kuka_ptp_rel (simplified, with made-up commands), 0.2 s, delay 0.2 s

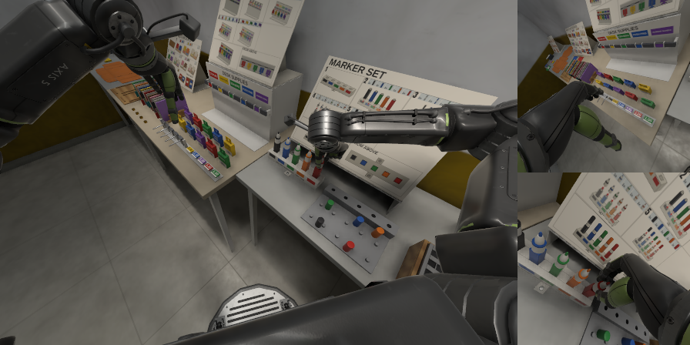R joints 104 56 -110 120 59 -99 118, 452 -310 111, 0 -4 -100, 58 -82 4, 12, tips 14 32 124, 24 60 125, 6 58 125, -10 43 56, -22 41 51. L joints 100 28 -70 90 -114 96 -123, 555 99 300, 0 0 -100, -100 0 0, 96, tips 15 12 123, 21 -106 124, 4 -106 125, -13 -107 122, -28 -104 102. Torso joints 378. Base. Camera 99 -17 524, 64 -14 -75, -21 -98 0

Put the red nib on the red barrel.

R: PTP_REL {A1 0.13, A2 -0.36, A3 0.34, A4 -1.18, A5 2.49, A6 -0.72, A7 3.90}
R: GRIP(16.2)
R: SET_thumb({thumb_x -0.7, thumb_y -8.5, thumb_z 1.2})
R: SET_index({index_x 0.5, index_y 5.7, index_z 0.6})
R: SET_middle({middle_x 0.1, middle_y 5.3, middle_z 1.1})
L: PTP_REL {A1 0.03, A2 0.05, A3 0.03, A4 0.19, A5 0.02, A6 0.08, A7 0.12}
